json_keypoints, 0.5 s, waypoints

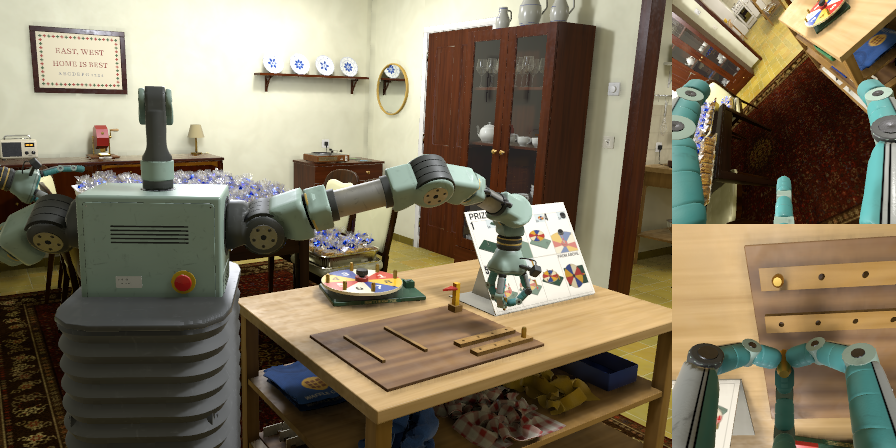R 139 -815 77, 0 -1 -100, 11 99 0, 6, tips 0 -11 131, 10 5 132, -9 6 132. L 436 309 297, 39 -85 -35, -92 -33 -21, 142, tips 0 82 147, 71 -41 147, -71 -41 147. Base. Camera -1226 -270 572, 97 -9 -20, -8 -100 2
{"right": {"points": [138.8, -814.7, 197.2, 137.8, -828.5, 77.2, 140.6, -802.2, 77.1], "thumb": [0.0, -11.5, 131.3], "index": [10.4, 4.9, 132.0], "middle": [-8.8, 5.8, 131.6]}, "left": {"points": [389.7, 411.5, 339.5, 361.8, 282.4, 280.2, 510.8, 336.2, 314.5], "thumb": [0.0, 82.0, 146.6], "index": [71.1, -41.0, 146.5], "middle": [-71.1, -41.0, 146.5]}, "base": [0.0, 0.0, 0.000]}

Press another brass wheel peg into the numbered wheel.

{"right": {"points": [231.2, -714.2, 234.4, 230.5, -724.5, 114.4, 232.7, -704.6, 114.4], "thumb": [0.0, 0.3, 123.3], "index": [-7.0, -3.1, 116.9], "middle": [7.2, -6.2, 116.6]}, "left": {"points": [390.1, 412.2, 339.2, 362.1, 283.1, 279.9, 511.1, 336.9, 314.0]}, "base": [-0.1, 0.0, 0.000]}
